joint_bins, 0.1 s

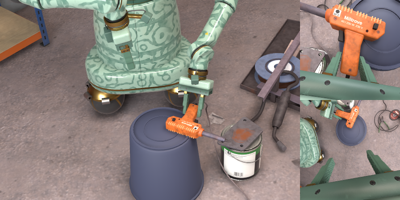R joints 99 17 -83 90 -132 104 -57, 571 -15 605, -12 13 -98, 99 11 -10, 80. L joints 25 25 -40 83 22 -44 25, 487 174 286, 41 -20 -89, -46 -89 -1, 42. Torso joints 38. Camera 1796 60 1443, -77 -2 -64, 5 100 -8

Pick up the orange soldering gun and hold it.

126 127 129 127 127 128 134 185 126 130 131 138 130 119 132 74 128
